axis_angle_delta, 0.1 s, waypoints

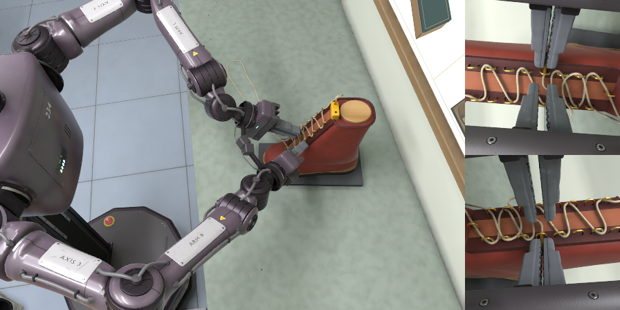R 684 62 178, 61 73 -31, 49 -4 87, 2. L 667 103 190, 87 -9 -49, -48 4 -87, 8. Base. Camera 565 -500 1103, -5 51 -86, 100 -3 -8

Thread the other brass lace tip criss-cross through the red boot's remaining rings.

right position: 0.0 -1.2 0.2; rotation: -0.49 -0.79 -0.37 0.8; gripper: 0.0
left position: -0.2 0.0 0.0; rotation: -0.60 0.10 -0.80 0.9; gripper: 1.5
base: 0.0 0.0 0.0
